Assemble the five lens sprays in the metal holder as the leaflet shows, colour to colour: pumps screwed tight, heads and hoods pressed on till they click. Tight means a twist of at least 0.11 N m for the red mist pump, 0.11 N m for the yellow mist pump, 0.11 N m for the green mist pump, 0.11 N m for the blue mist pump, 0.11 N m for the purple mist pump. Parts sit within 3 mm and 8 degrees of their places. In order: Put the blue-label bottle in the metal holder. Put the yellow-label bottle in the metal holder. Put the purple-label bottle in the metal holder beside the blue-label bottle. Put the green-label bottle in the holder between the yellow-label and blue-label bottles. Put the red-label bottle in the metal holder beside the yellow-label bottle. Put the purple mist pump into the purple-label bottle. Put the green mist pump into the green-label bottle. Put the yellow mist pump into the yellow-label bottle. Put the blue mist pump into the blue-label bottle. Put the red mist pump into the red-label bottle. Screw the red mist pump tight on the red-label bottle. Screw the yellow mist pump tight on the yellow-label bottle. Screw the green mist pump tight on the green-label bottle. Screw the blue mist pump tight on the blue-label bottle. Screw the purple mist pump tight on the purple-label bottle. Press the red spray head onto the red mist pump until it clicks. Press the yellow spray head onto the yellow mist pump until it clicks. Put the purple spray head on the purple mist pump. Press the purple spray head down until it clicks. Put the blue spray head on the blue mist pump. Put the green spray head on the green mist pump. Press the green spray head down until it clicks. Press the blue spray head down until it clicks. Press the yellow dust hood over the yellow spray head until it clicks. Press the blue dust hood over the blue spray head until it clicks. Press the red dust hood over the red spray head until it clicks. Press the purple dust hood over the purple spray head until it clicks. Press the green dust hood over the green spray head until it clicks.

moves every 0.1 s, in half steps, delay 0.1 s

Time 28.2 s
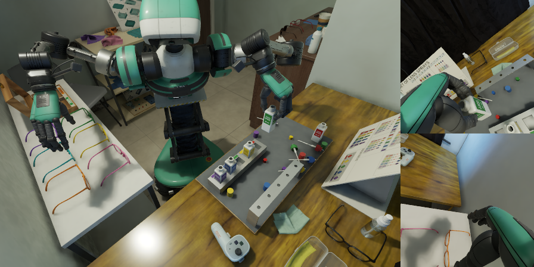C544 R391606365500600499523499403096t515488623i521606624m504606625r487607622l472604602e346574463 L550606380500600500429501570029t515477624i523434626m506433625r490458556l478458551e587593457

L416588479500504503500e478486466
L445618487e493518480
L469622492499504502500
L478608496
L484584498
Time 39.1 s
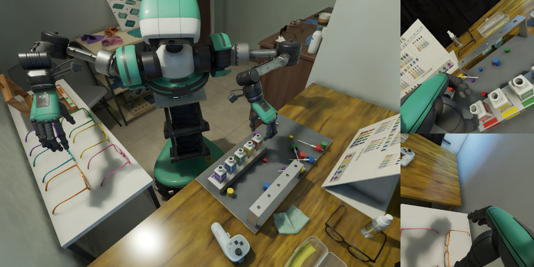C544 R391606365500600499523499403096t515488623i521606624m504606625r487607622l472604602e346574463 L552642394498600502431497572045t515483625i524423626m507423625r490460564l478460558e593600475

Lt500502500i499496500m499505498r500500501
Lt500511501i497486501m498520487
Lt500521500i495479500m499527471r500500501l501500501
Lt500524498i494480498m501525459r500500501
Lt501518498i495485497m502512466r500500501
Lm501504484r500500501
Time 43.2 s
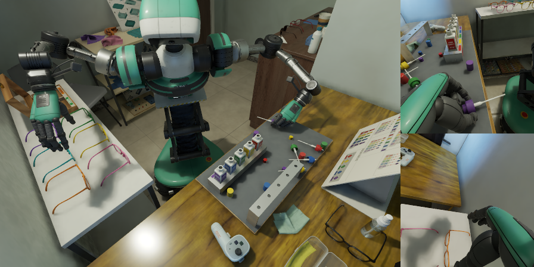C544 R391606365500600499523499403096t515488623i521606624m504606625r487607622l472604602e346574463 L581667437459588526553499585013t515475625i515436626m506456575r490460566l479461560e586610519

L492406494493510492500t501486496i502512496m500500497e496504505
L486380489489522484500t501485496i502513496m500500497r500500497l501499497e505504494
L482366484484532478500m500500497r500500497e512498481
L479366482479538474500t501487497m500500497l500500498e518490469
L471370476470546473500m500500497r500500497l500500498e520486457
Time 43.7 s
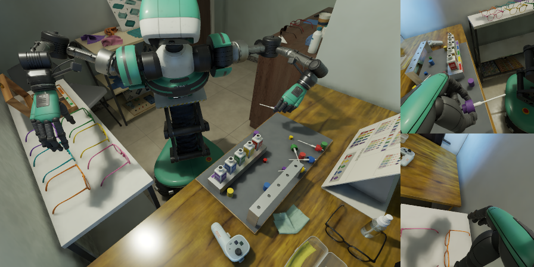C544 R391606365500600499523499403096t515488623i521606624m504606625r487607622l472604602e346574463 L579642435472593523564500577012t515474624i516438625m507456570r490460562l479460556e586610519

L462378467464552471500e524480448
L441412446457556470500m500500497r500499497l500499498e523474442
L420452423452558474500
L411480409450560480500t502486497m500500497l500499498
L411494406450558487500m500500497r500499499
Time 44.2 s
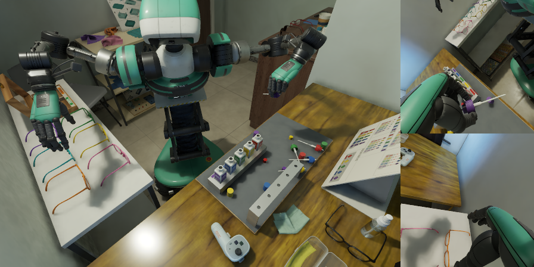C544 R391606365500600499523499403096t515488623i521606624m504606625r487607622l472604602e346574463 L568617423503600495592499540012t515474624i516438625m507456566r490459558l479459553e592605506

L411504406448556493500
L413506405447556498500
L415506404448556503500m500499499r499499499l500499499
L416506402450554507500
L417506401452550511500e499484422
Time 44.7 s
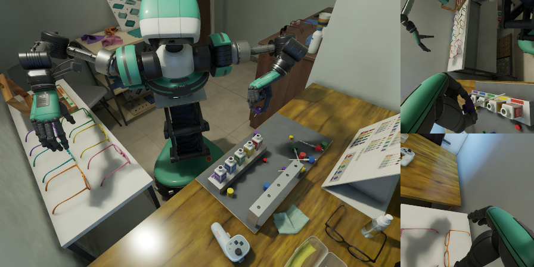C544 R391606365500600499523499403096t515488623i521606624m504606625r487607622l472604602e346574463 L545616397496587450600499490012t516474624i516438625m507456563r490458557l478459551e594599490

L417508401454548515500e492488414
L418508399460544517500
L418510399464538518500
L427514408472530517500
L439522422479524514500e467538410
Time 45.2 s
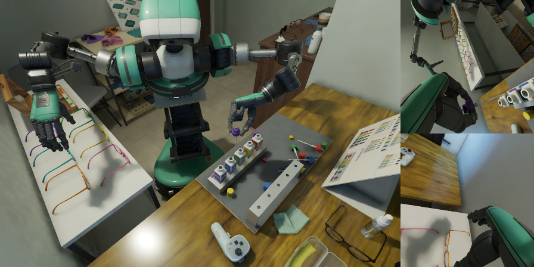C544 R391606365500600499523499403096t515488623i521606624m504606625r487607622l472604602e346574463 L522616370461561431587500451013t516474624i516438625m507455562r490458556l478458551e591597465

L458530449486516509500e474548438
L478536473491508506500e486544469
L493524490e494526491
hold
hold
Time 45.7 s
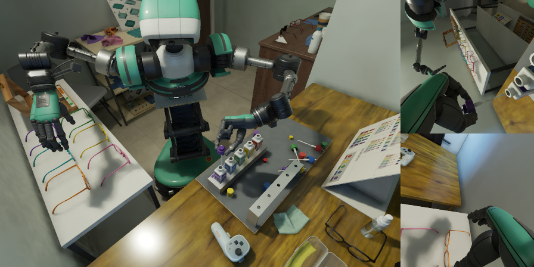C544 R391606365500600499523499403096t515488623i521606624m504606625r487607622l472604602e346574463 L511622358448550431580500440013t516474624i516438625m507455562r490458556l478458551e585606451

hold
hold
hold
L500506500498500503500
L499514502496500505500
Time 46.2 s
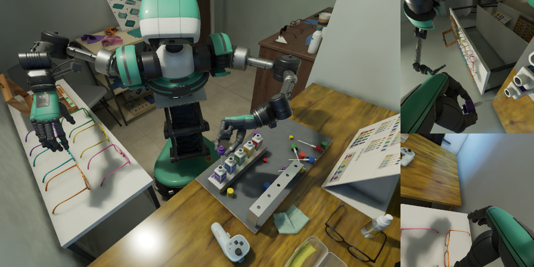C544 R391606365500600499523499403096t515488623i521606624m504606625r487607622l472604602e346574463 L511622358448549431580500440013t516474624i516438625m507455562r490458556l478458551e585606451

L499532502e501530506
L499548502
L499564502
L500568500e496540505
L500560500
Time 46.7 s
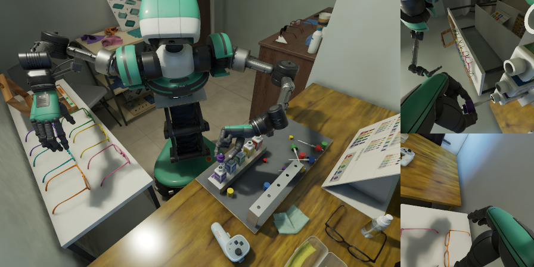C544 R391606365500600499523499403096t515488623i521606624m504606625r487607622l472604602e346574463 L511634358447548430580500440013t516474624i516438625m507455562r490458556l478458551e585612452

L500546500
L500524500
hold
hold
hold
L500504500
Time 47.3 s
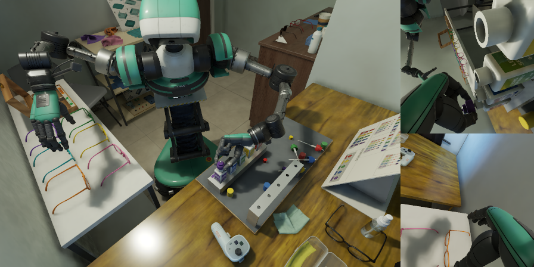C544 R391606365500600499523499403096t515488623i521606624m504606625r487607622l472604602e346574463 L511642358447547430580501440013t516474624i516438625m507455562r490458556l478458551e584618453

L502508501497500500500
L500510500
L500508500
L500508500
L500508500
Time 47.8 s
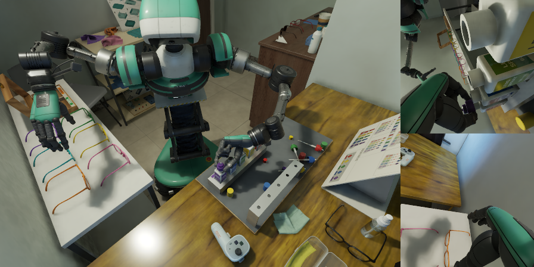C544 R391606365500600499523499403096t515488623i521606624m504606625r487607622l472604602e346574463 L511644358447546429580500440013t516474624i516438625m507455562r490458556l478458551e584619453

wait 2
Lt501490497i501510497r500499500
Lt500497499i500503499r500499500
Lt500501500i500499500r500501500
Lt500501500i500499500r500501500
Lt500502500i500498500
Li500498500
Lt500505500i500493500m500500502r500500501l500501501
Lt500509500i500488500m500501506r500502503l501503503
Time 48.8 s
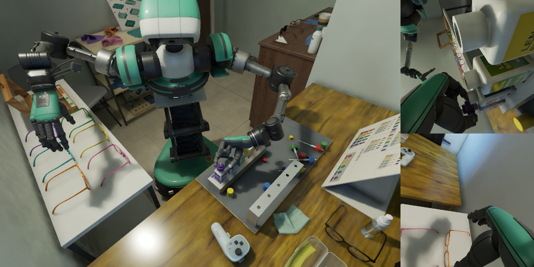C544 R391606365500600499523499403096t515488623i521606624m504606625r487607622l472604602e346574463 L511645358447547429580500440017t515476624i515435625m507455562r490458556l478458551e584620453

Lt500511500i500487500r500501506l500501504
Lt500507500i500491500m500500506l501502504
Lm499500506r500500503l501501505
Lr500500502
Lm500501503r500500502l500499503
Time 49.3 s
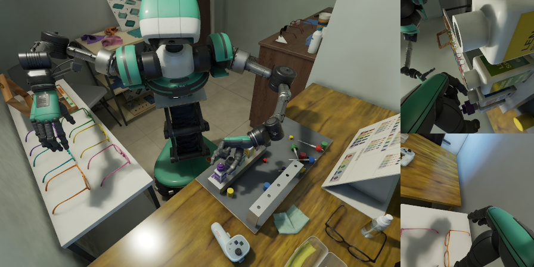C544 R391606365500600499523499403096t515488623i521606624m504606625r487607622l472604602e346574463 L511645358447547429580500440035t515487624i515420626m506456571r490459562l479461556e584620453

Lr500500502l500500502
Lm500500501r500500502
Lr500500502
L502494501
L500470500
L508448503500498500500
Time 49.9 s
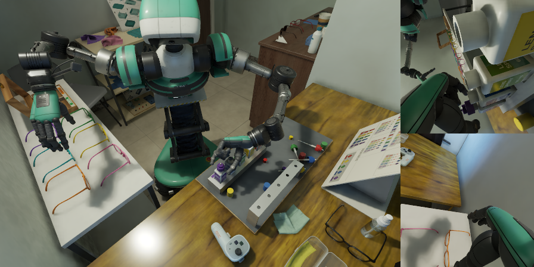C544 R391606365500600499523499403096t515488623i521606624m504606625r487607622l472604602e346574463 L511645358447547429580500440035t515488624i515420626m506456574r490460566l479461560e584619453

L544454521505492496500e522470531
L586476542510486493500e535468564
L611494555514482491500e536470582
L616506559517478490500e530474587
L617510557520476490500e522474584
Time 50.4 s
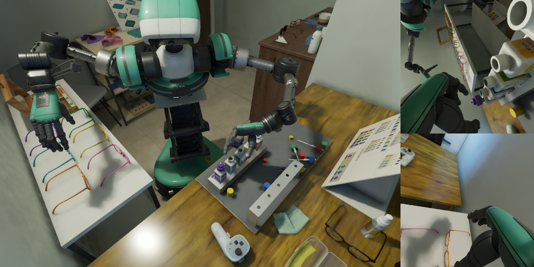C544 R391606365500600499523499403096t515488623i521606624m504606625r487607622l472604602e346574463 L526637365455553428585500447035t515488624i515420626m506456574r490460566l479461560e590613464

L615512556523474490500
L615510556524472491500
L617512557524472491500
L618512556523472492500
L617514555525474494500
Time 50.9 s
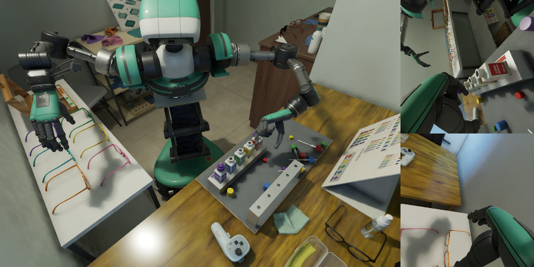C544 R391606365500600499523499403096t515488623i521606624m504606625r487607622l472604602e346574463 L558641380478570432595500469035t515488624i515420626m506456574r490460566l479461560e594607485

L615518553524474495500
L612526551521476496500
L590544543517482498500
L566558532514486498500
L538558519
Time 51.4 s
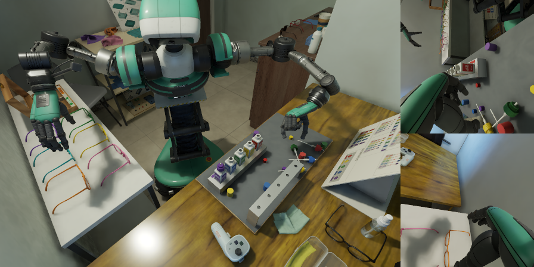C544 R391606365500600499523499403096t515488623i521606624m504606625r487607622l472604602e346574463 L587648394494582443600501490035t515488624i515420626m506456574r490460566l479461560e594604495

L517548508504496498500
L503528502
hold
L500500500
hold
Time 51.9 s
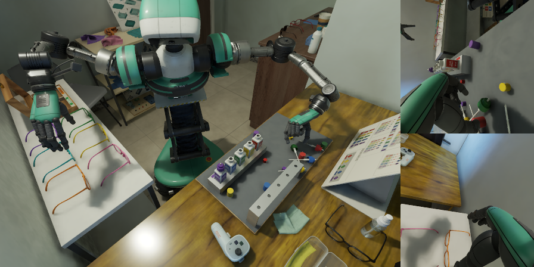C544 R391606365500600499523499403096t515488623i521606624m504606625r487607622l472604602e346574463 L592658396497584446600500494035t515488624i515420626m506456574r490460566l479461560e594605495

L500502500t500497500i500503500
L500516500t500495500i500505500
L500530500501500498500t500495500i500505500
L502536501t500496500i500505500
L503534500t500496500i500506500
L500526500t500496500i500506500
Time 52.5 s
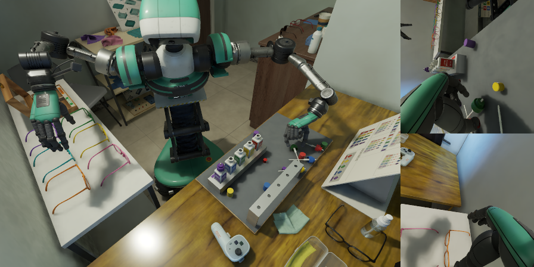C544 R391606365500600499523499403096t515488623i521606624m504606625r487607622l472604602e346574463 L593663396497585447600500494027t515482624i515425626m506456574r490460566l479461560e594606495

L500518500t500496500i500506500
Lt500496500i500506500
L500502500t500496500i500506500
Lt500496500i500506500
Lt500495500i500506500
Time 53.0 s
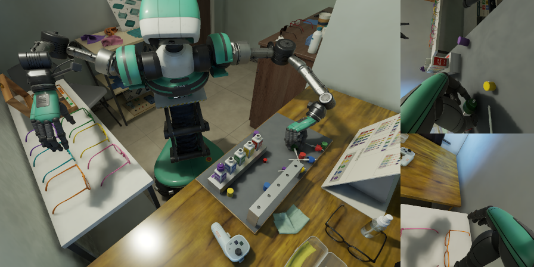C544 R391606365500600499523499403096t515488623i521606624m504606625r487607622l472604602e346574463 L593667396497584447600500494017t515477624i515434626m506456574r490460566l479461560e594607494

Lt500499500i500503500
L500494500t501495499i501506498m500500499r500500499
L500472500t501490497i502511496m500500497r500500497l501500498
L496444499503498500500t501486496i502513495
L474416488520488500500m500500497r500500497l501500497
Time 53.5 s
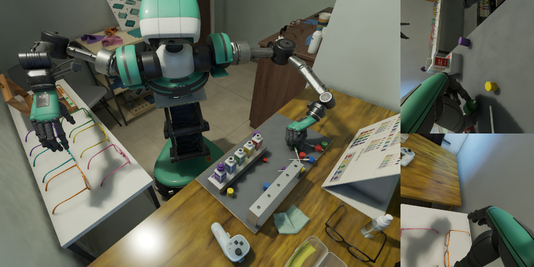C544 R391606365500600499523499403096t515488623i521606624m504606625r487607622l472604602e346574463 L593665396497585447600500494013t515475624i516438625m506456573r490460565l479461559e594606494

L448402476540478500500t501486497m500500497r500500497
L426408465556470502500m500500497l501500497e504502428
L417424461565464506500m500500497r500500497e499498404
L417436458569460511500
L419444462568460516500m500500497r500499497l500500498
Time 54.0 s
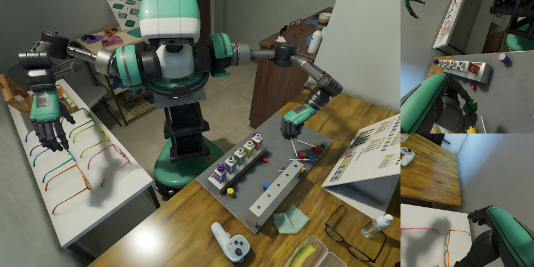C544 R391606365500600499523499403096t515488623i521606624m504606625r487607622l472604602e346574463 L579644391503598481599500514013t515475624i516438625m506456568r490460560l480461555e594606482

L422450461566460522500
L425452464564460525500m500500497r500499498l500499498
L426456465563462529500
L425456467559462534500m500499498r499499498l500499499
L422456464555462536500e473502450
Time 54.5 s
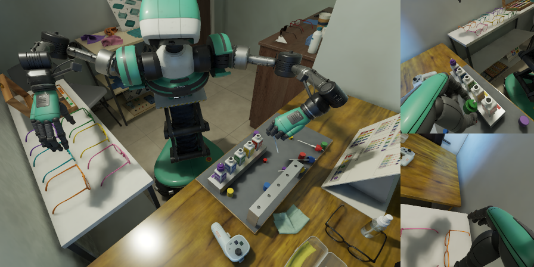C544 R391606365500600499523499403096t515488623i521606624m504606625r487607622l472604602e346574463 L558630384480590538588500547013t515474624i516438625m506456564r490459557l479460552e587605456

L419458465551462538500e479506464
L420466467542468537500m500500499r500499499l500499499e486512479
L425480474532474531500
L446500482520482520500
L470516490510490513500
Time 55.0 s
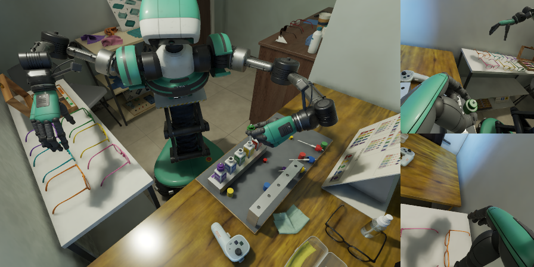C544 R391606365500600499523499403096t515488623i521606624m504606625r487607622l472604602e346574463 L536620376441556558571500571013t515474624i516438625m506455563r490458556l478459551e582607446

L488516496504496505500
hold
hold
hold
L499508502501500496500
L496518502502500491500
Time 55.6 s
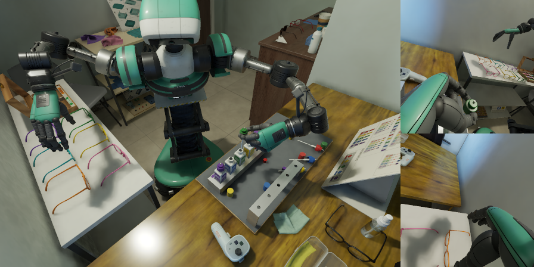C544 R391606365500600499523499403096t515488623i521606624m504606625r487607622l472604602e346574463 L532622375436550558567500574013t515474624i516438625m506455563r490457556l478459551e582609446

L497534500
L497548500
L498564499
L500570500
L502560501
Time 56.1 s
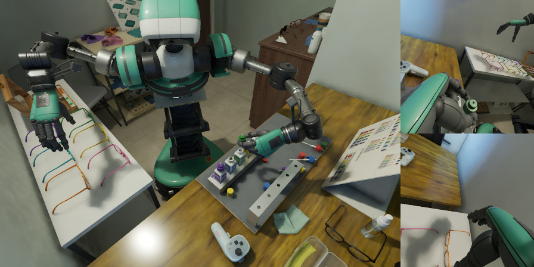C544 R391606365500600499523499403096t515488623i521606624m504606625r487607622l472604602e346574463 L531632375438552559567497574013t515474624i516438625m506455563r490457556l478459551e582613447

L500544500
L500522500
L499508502500500497500
hold
hold
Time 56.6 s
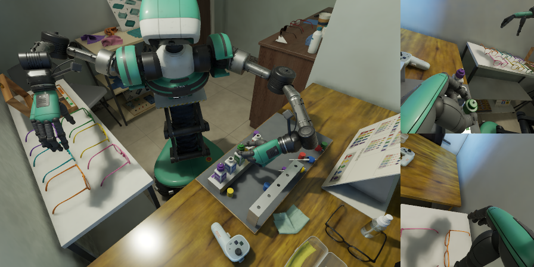C544 R391606365500600499523499403096t515488623i521606624m504606625r487607622l472604602e346574463 L531642374438552558567497574013t515474624i516438625m506455563r490457556l478459551e581617447

L500502500500500503500
L500504500501500506500
L500506500
L500506500
L499506502
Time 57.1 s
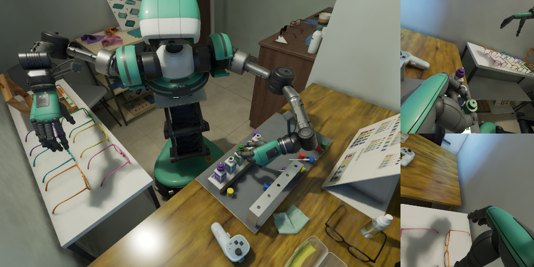C544 R391606365500600499523499403096t515488623i521606624m504606625r487607622l472604602e346574463 L531643374437551559567498574013t515474624i516438625m506455563r490457556l478459551e581617446

L499508502
L500508500
L500508500
hold
hold
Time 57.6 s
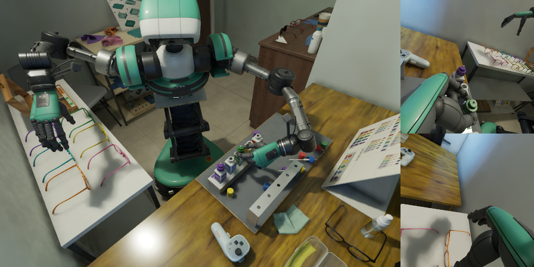C544 R391606365500600499523499403096t515488623i521606624m504606625r487607622l472604602e346574463 L531645374437551559567498574013t516474624i516438625m506455563r490457556l478459551e581618446

hold
Lt500493499i501506499
Lt499500500i500501500
Lt500501500i500499500
Lt500501500i500499500
Lt500502500i500498500
Lt500503500i500497500
Lt500508500i500489500m500501504r500500503l500500503
Lt500512500i500485500m500501506r500501503l500501503
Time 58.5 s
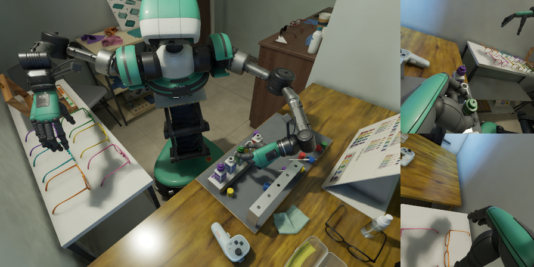C544 R391606365500600499523499403096t515488623i521606624m504606625r487607622l472604602e346574463 L531645375437551559567498574018t516478625i516435625m506455563r490457556l478459551e581618446

Lt499508500i499488500m500500506r500502507l501502506
Lm500500506r500501504l500501504
Lm500500505l500500503
Li500499500m500500504r500500502l500500502
Lt500499500
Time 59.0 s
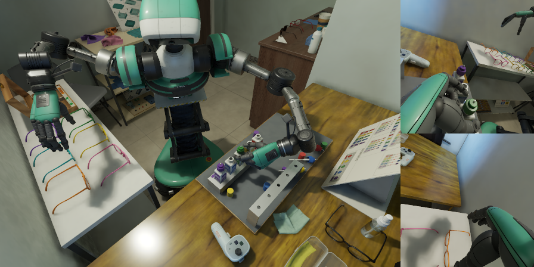C544 R391606365500600499523499403096t515488623i521606624m504606625r487607622l472604602e346574463 L531645375437551559567498574035t515488625i515420625m506456572r490459562l478460557e581618446

Lr500500502
Lr500500502l501500501
Ll501500501
L500482500
L500456500
L526440499498494499500
L572444497497482498500e521470526
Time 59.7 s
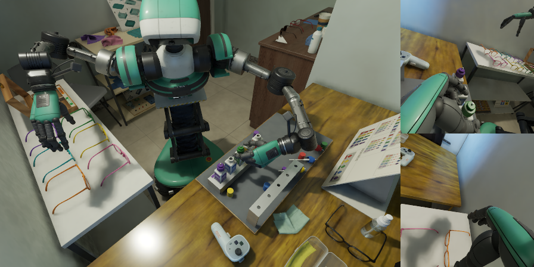C544 R391606365500600499523499403096t515488623i521606624m504606625r487607622l472604602e346574463 L531641375437551559567498574035t515487625i515420625m506456574r490459565l479461559e581617447

L612462494495472496500e525472536
L629480494494466495500e524480538
L634492495495462494500e523488540
L635496496495458494500e520490540
L634504495494456491500e516492535
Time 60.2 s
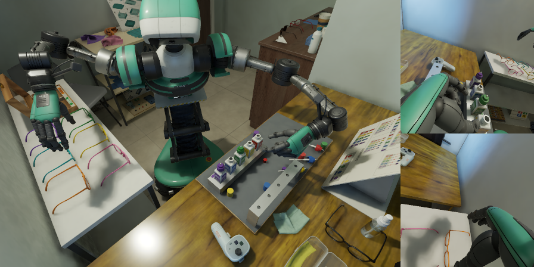C544 R391606365500600499523499403096t515488623i521606624m504606625r487607622l472604602e346574463 L558633372427556539547499588035t515487625i515420625m506456574r490459565l479461559e587611455

L632506494496454489500e513492530
L620532497496454489500e513500532
L600566497496456489500
L574590498497464490500
L546596499500474493500
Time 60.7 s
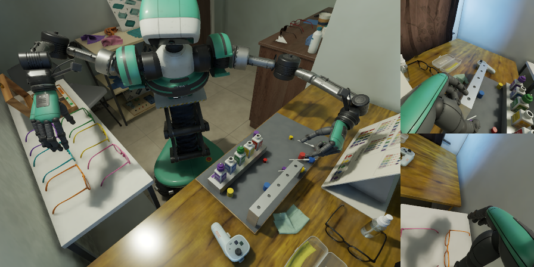C544 R391606365500600499523499403096t515488623i521606624m504606625r487607622l472604602e346574463 L589640370422563506508501600035t515487625i515420625m506456574r490459565l479461559e590611464

L520584500501482496500
L497562498
L488538499
hold
L497504500
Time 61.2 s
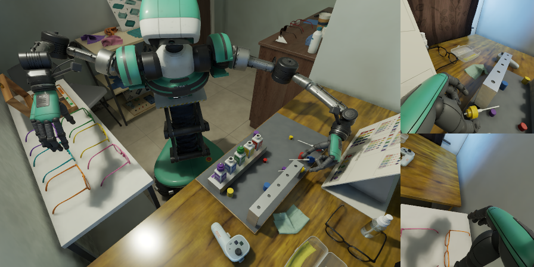C544 R391606365500600499523499403096t515488623i521606624m504606625r487607622l472604602e346574463 L595659369424565495494501600035t515487625i515420625m506456574r490459565l479461559e590617467

hold
hold
L493514500t500495500i500505500
L485528496
L482534497t500495500i500505500
L484530498t500496500i500505500
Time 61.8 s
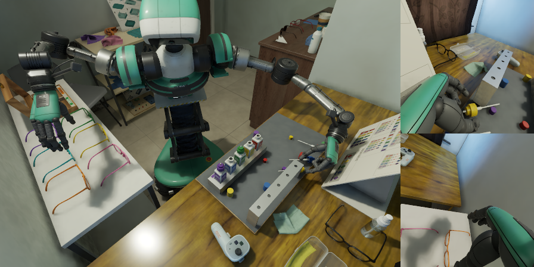C544 R391606365500600499523499403096t515488623i521606624m504606625r487607622l472604602e346574463 L593662368424565495494501600029t515484625i515423625m506456574r490459565l479461559e590618467

L487524500t500496500i500505500
L493514500t500496500i500505500
L497506500t500495500i500505500
L500502500t500495500i500505500
Lt500495500i500506500
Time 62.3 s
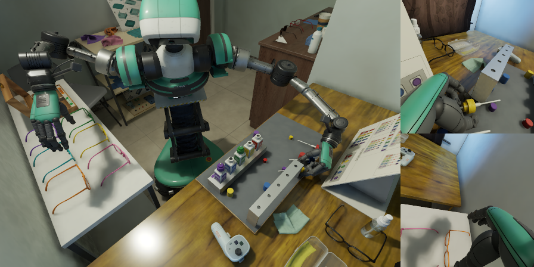C544 R391606365500600499523499403096t515488623i521606624m504606625r487607622l472604602e346574463 L590667368424565495494501600020t515478625i515430626m506456574r490459565l479461559e590620467

Lt500495500i500506500
Lt500495500i500506500
L502494501t500496499i500504499
L510474503t500491497i501509497m500500498r500500498l500500498
L519446502501502498500t501486496i502513495m500500497r500500497
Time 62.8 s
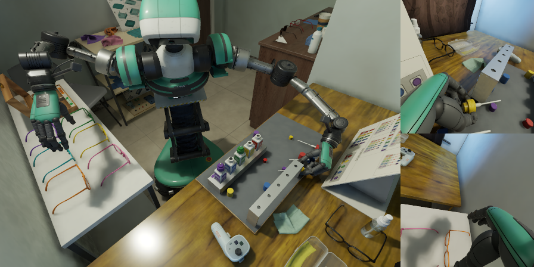C544 R391606365500600499523499403096t515488623i521606624m504606625r487607622l472604602e346574463 L590667368424565495494501600013t515474625i515435626m506456574r490459565l479461559e590620467

L515416504501514488500m500500497l501500497
L500396507499528474500t501486496i502513496m500500497r500500497
L470402510496542459500m500500497r500500497l501499498
L443418513493554450500m500500497l500500498
L428436516488560446500m500500497r500500497l500500498
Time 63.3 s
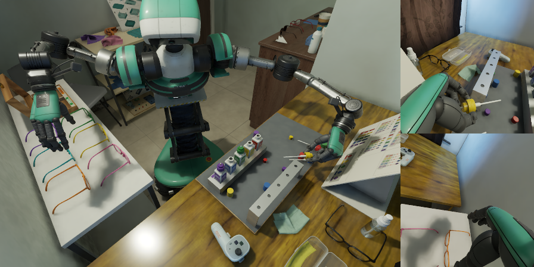C544 R391606365500600499523499403096t515488623i521606624m504606625r487607622l472604602e346574463 L591647370437577506512501599012t515473624i515436625m507456569r490459561l479460556e591612466

L427444518481562446500
L429452522474562448500m500500497r500499497l500499498
L428456523469562452500e506478522
L426458525462564457500m500500497l500499498e507480528
L428460526459564462500
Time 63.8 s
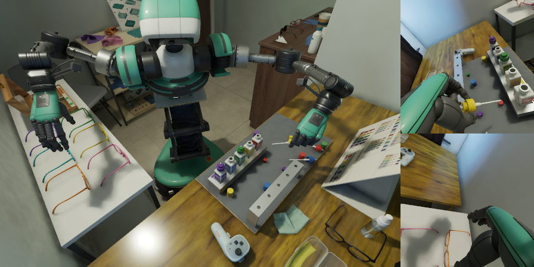C544 R391606365500600499523499403096t515488623i521606624m504606625r487607622l472604602e346574463 L574634375488599509563501578012t515472624i515436625m507456565r490459557l479460553e592605469

L428462529454562465500m500499498r499499499l500499499
L430464530452562471500
L429462532448562479500
L427462531448560486500
L427470531452554491500
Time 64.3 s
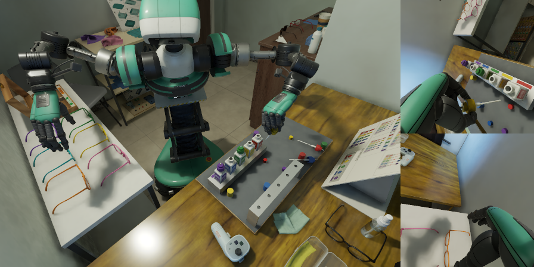C544 R391606365500600499523499403096t515488623i521606624m504606625r487607622l472604602e346574463 L556624381512593465595499532012t515472624i515436625m507455562r490458556l478458551e594603480

L430482527460546497500
L448502519472530501500
L470518510485516504500
L489518504495508504500
hold
